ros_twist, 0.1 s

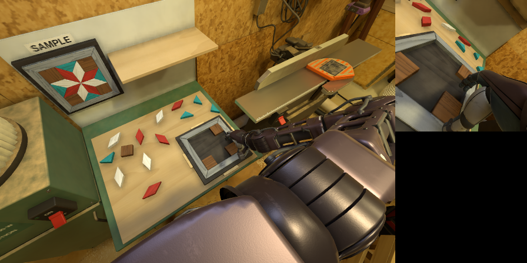R 308 -354 69, 0 -1 -100, 100 -1 0, 69, tips 13 -2 105, 20 80 105, 6 80 105, -8 34 51, -18 33 46. Base. Head -32 58. Camera 108 -40 726, 45 -28 -85, -53 -85 0

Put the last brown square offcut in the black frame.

twist: {linear: {x: 0.094, y: 0.138, z: 0.014}, angular: {x: 0.01, y: 0.01, z: -0.19}}
gripper: {position: 0.069}
thumb: {thumb_x: 0.000, thumb_y: 0.000, thumb_z: 0.000}
index: {index_x: 0.000, index_y: 0.000, index_z: 0.000}
middle: {middle_x: 0.000, middle_y: 0.000, middle_z: 0.000}
ring: {ring_x: 0.000, ring_y: -0.001, ring_z: 0.011}
little: {little_x: 0.000, little_y: 0.000, little_z: 0.000}
cmd_vel: {linear: {x: 0.000, y: 0.000}, angular: {z: 0.00}}
head: {pan: 0.00, tilt: 0.00}
